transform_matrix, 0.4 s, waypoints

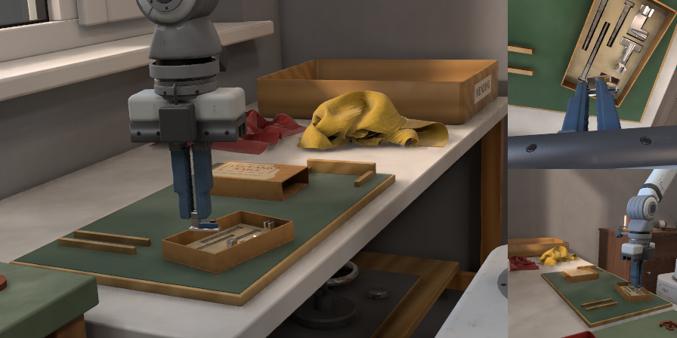R 440 72 71, 0 0 -100, -97 -24 0, 8. Camera -14 791 321, 46 -86 -25, -89 -46 -6
matrix: 0.244 -0.970 0.001 0.440 -0.970 -0.244 0.002 0.072 -0.001 -0.002 -1.000 0.071; gripper: 0.008

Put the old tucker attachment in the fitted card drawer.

matrix: -0.237 -0.972 0.000 0.428 -0.972 0.237 0.006 0.077 -0.006 0.001 -1.000 0.066; gripper: 0.007
